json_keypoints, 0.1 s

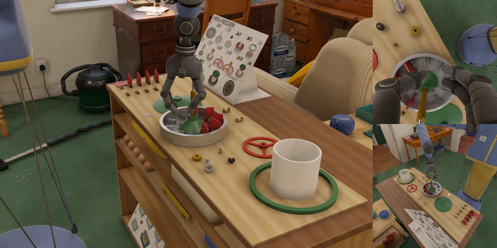R 576 -321 140, -5 4 -100, -82 56 6, 28, tips 0 -26 177, 15 23 178, -15 26 179. Base. Camera 66 -1439 706, 38 81 -46, 90 -43 -1
{"arm": {"points": [582.2, -325.9, 260.1, 596.3, -335.0, 138.8, 556.5, -307.9, 141.8], "thumb": [0.0, -26.3, 176.9], "index": [15.2, 22.8, 178.2], "middle": [-15.2, 26.1, 178.6]}, "base": [0.0, 0.0, 0.000]}

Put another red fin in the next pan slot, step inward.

{"arm": {"points": [550.2, -293.7, 259.8, 572.6, -307.8, 138.0, 514.8, -272.7, 142.1], "thumb": [0.0, -35.9, 176.9], "index": [15.2, 34.2, 178.4], "middle": [-15.2, 34.5, 178.0]}, "base": [0.1, 0.0, 0.000]}
